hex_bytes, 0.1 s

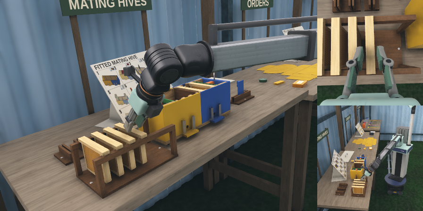R -96 271 682, -42 77 47, 75 0 67, 28. Camera 408, -3 31 95, 100 10 0

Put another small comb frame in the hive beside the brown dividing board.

8017FD812800800800B60
